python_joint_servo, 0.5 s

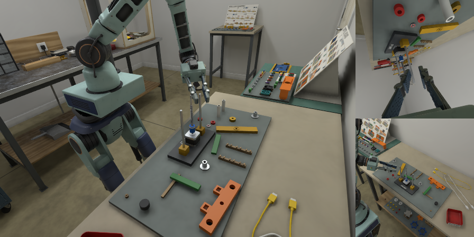R joints -34 44 22 124 -79 91 -10, 423 104 150, 61 -74 -29, 77 63 0, 28. Torso joints 399. Base. Camera 714 -480 475, -48 70 -53, 85 53 -7
arm.servo_j([-0.601, 0.768, 0.391, 2.171, -1.377, 1.589, -0.183])
arm.gripper.move(0.028)
torso.move(0.399)
base.move(0.000, 0.000, 0.000)

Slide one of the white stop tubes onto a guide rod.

arm.servo_j([-0.269, 0.578, 0.649, 2.004, -1.090, 1.158, -0.664])
